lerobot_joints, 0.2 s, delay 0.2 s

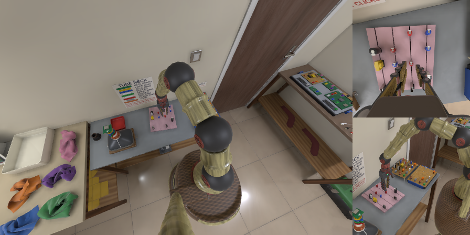R joints -15 31 36 82 -1 31 19, 602 158 84, 0 -1 -100, -5 -100 1, 28. Torso joints 268. Camera 44 181 1001, 47 -11 -88, -22 -97 0
{"j1.pos": -15.5, "j2.pos": 31.4, "j3.pos": 35.9, "j4.pos": 81.6, "j5.pos": -0.7, "j6.pos": 31.2, "j7.pos": 19.0, "grip.pos": 21, "t1.pos": 267.9}

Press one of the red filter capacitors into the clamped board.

{"j1.pos": -15.4, "j2.pos": 32.2, "j3.pos": 36.0, "j4.pos": 81.1, "j5.pos": 0.0, "j6.pos": 30.5, "j7.pos": 17.8, "grip.pos": 21, "t1.pos": 267.9}
